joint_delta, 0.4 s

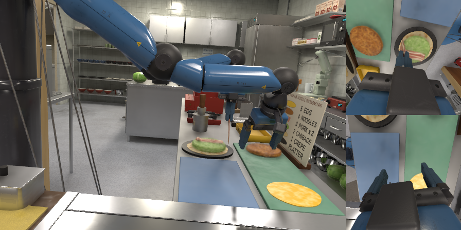R joints 3 49 42 24 -95 -99, 687 -161 126, -4 40 -92, 99 12 1, 94. L joints -14 42 65 0 -106 -81, 648 69 156, 0 -1 -100, -100 9 0, 3. Torso joints 725. Base. Camera 371 -966 373, 5 98 -21, 100 -4 7

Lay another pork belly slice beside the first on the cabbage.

R500501498500501500500 L501372604499520498497 B500500500
